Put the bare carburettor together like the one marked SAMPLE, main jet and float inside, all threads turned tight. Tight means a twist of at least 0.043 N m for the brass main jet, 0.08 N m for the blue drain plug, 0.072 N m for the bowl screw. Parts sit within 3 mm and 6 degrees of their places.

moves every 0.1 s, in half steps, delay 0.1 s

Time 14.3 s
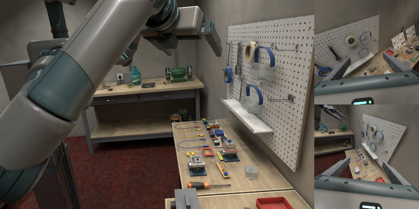C518 R526517395544546577586505449128e440545317 L534508561574546451445500417128e438538632

B538543458
B534539463
B530535467
B526531471
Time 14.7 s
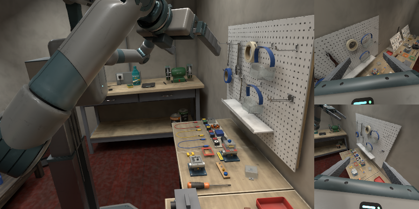C518 R527517400553546572579504439128e433545332 L555508563568546443436500423128e468537646

B522526475
B517521480
B513516485
B508510491
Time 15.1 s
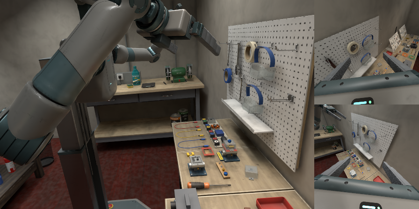C518 R528517402558546568575504434128e429545344 L568508564564546438430500428128e490537653

B504505496
hold
hold
hold
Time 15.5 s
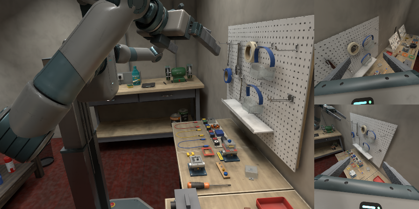C518 R528517403558545567574504433128e429545345 L569508563563546438430500429128e492537654

hold
hold
hold
hold
